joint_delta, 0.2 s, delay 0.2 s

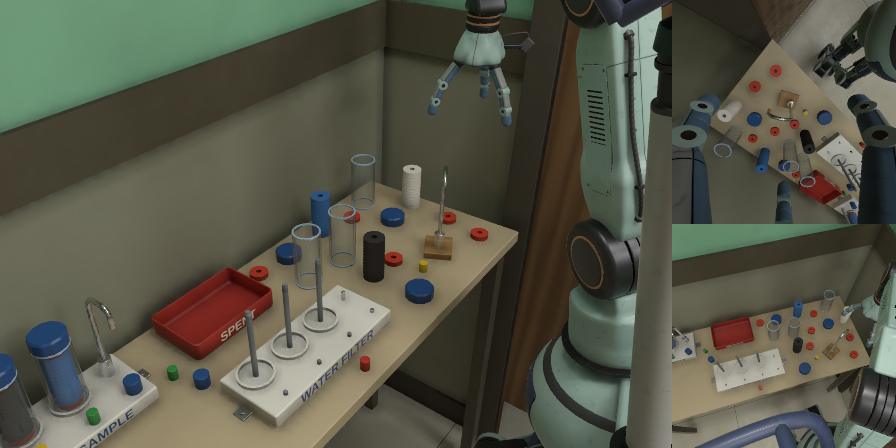R joints 51 2 97 7 76 -142, 271 -308 1150, 0 0 -100, 0 100 0, 142, tips 0 -82 147, 71 41 147, -71 41 147. Torso joints 243. Base. Camera 25 842 1619, 36 -76 -54, -91 -42 -2

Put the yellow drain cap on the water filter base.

R501496504501499499500 B557474563
